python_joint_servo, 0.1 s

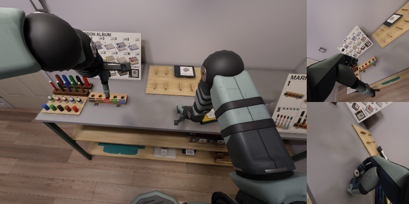R joints 114 2 -11 107 -13 33 -6, 522 -255 798, 6 0 -100, 100 0 6, 19, tips 14 17 90, 14 62 92, 5 36 62, -8 34 55. L joints 158 13 53 110 53 -19 3, 475 61 1153, 0 0 -100, -100 0 0, 81, tips 13 10 103, 18 -89 104, 3 -89 105, -11 -90 102. Torso joints 730. Base. Camera 128 -16 1458, 62 -13 -77, -21 -98 0
right.servo_j([1.984, 0.039, -0.194, 1.863, -0.233, 0.578, -0.109])
right.gripper.move(0.019)
right.move_thumb(0.014, 0.017, 0.090)
right.move_index(0.014, 0.062, 0.092)
right.move_middle(0.005, 0.036, 0.062)
right.move_ring(-0.008, 0.034, 0.055)
left.servo_j([2.755, 0.225, 0.928, 1.915, 0.928, -0.332, 0.056])
left.gripper.move(0.081)
left.move_thumb(0.013, 0.010, 0.103)
left.move_index(0.018, -0.089, 0.104)
left.move_middle(0.003, -0.089, 0.105)
left.move_ring(-0.011, -0.090, 0.102)
torso.move(0.730)
base.move(0.000, 0.000, 0.000)

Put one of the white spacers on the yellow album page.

right.servo_j([1.977, 0.041, -0.193, 1.858, -0.233, 0.577, -0.109])
right.gripper.move(0.015)
right.move_thumb(0.014, 0.020, 0.091)
right.move_index(0.014, 0.058, 0.092)
left.servo_j([2.753, 0.224, 0.927, 1.911, 0.928, -0.333, 0.054])
